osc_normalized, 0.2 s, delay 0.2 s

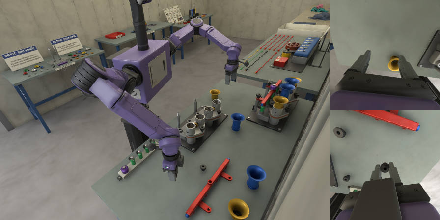R 395 -433 100, 0 -1 -100, 17 -99 1, 26. L 468 380 141, 0 0 -100, -27 -96 0, 78. Base. Camera 634 -841 781, -41 70 -59, 89 44 -10

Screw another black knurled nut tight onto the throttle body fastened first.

[0.053, 0.293, 0.078, -0.005, 0.015, 0.616, 1.00, 0.000, 0.000, 0.000, 0.000, 0.000, 0.000, -0.66, 0.000, 0.000, 0.000]
